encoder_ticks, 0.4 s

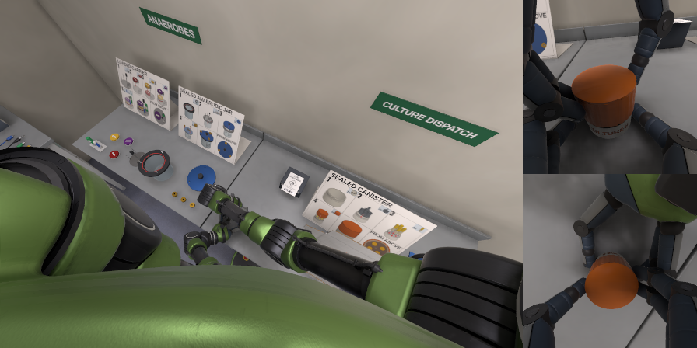R joints -65 27 47 -22 -107 -34, 315 185 875, 0 1 -100, -14 99 1, 51, tips 0 -33 144, 12 35 146, -12 35 146. L joints 59 -23 71 53 -96 -45, 310 186 839, 89 -31 -34, -38 -91 -17, 70, tips 0 33 147, 12 -75 147, -12 -33 151. Torso joints 803. Base. Camera 93 13 1789, 44 8 -89, 18 -98 0
1313,2355,2586,1801,828,1663,51,0,-33,144,12,35,146,-12,35,146,2722,1783,2855,2651,956,1539,70,0,33,147,12,-75,147,-12,-33,151,803,0,0,2048

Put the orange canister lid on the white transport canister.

1397,2381,2539,2201,797,2279,37,0,-8,136,12,12,141,-12,14,142,2720,1782,2855,2653,956,1541,55,0,26,146,12,-74,147,-12,-19,148,803,0,0,2048
